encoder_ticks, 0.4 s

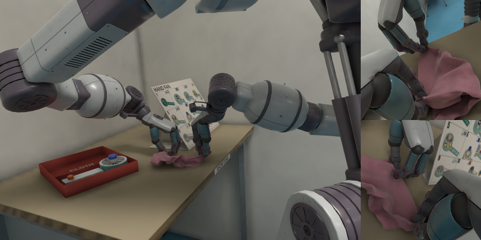R joints 39 17 -68 122 -6 -96 62, 444 124 41, 0 0 -100, 99 13 0, 0, tips 22 50 152, 30 68 154, 6 68 153. L joints 58 56 -64 96 104 -69 -85, 545 240 19, -1 -6 -100, 34 94 -6, 0, tips 23 -53 150, 30 -71 153, 6 -69 152. Torso joints 524. Base. Camera -432 378 358, 96 -20 -21, -22 -97 -8
2490,2245,1271,3434,1984,953,2752,0,22,50,152,30,68,154,6,68,153,2709,2682,1320,3142,3236,1268,1078,0,23,-53,150,30,-71,153,6,-69,152,524,0,0,2048

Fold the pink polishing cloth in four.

2490,2245,1271,3434,1984,953,2752,0,22,56,149,29,61,151,6,67,153,2710,2685,1321,3148,3234,1267,1083,0,22,-56,150,30,-64,151,6,-68,152,524,0,0,2048
